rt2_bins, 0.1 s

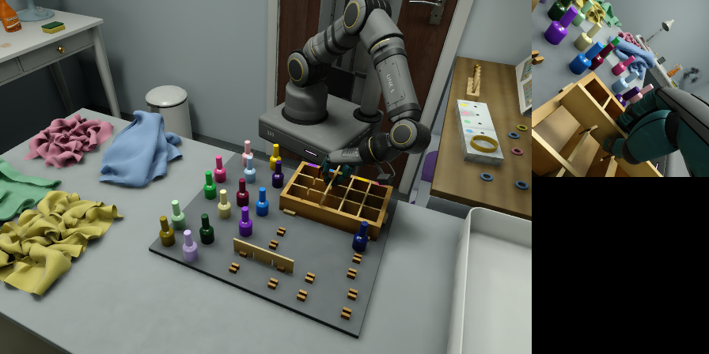R 322 268 864, 0 -20 -98, 28 -94 19, 1, tips 13 32 104, 18 46 105, 4 46 105. Base. Camera 948 589 1439, -59 -50 -64, -65 76 1

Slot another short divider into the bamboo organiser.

0 128 127 128 136 131 128 255 128 128 128 128 128 128 128 128 128 128 128 128
